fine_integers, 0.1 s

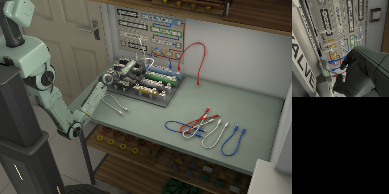R 705 -177 112, 48 -69 -53, 80 11 59, 8, tips 22 37 128, 24 75 130, 8 52 88, -13 48 79. Base. Camera -678 -902 1249, 67 35 -65, 43 -90 -4
70479,-17686,11167,16211,13882,-1166,765,2250,3677,12774,2374,7485,12991,797,5220,8849,-1337,4846,7889,0,0,0

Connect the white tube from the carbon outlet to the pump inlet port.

71276,-18881,10657,16208,13880,-1158,714,2250,3677,12874,2374,7585,13090,797,5220,8949,-1338,4842,7913,1,0,0
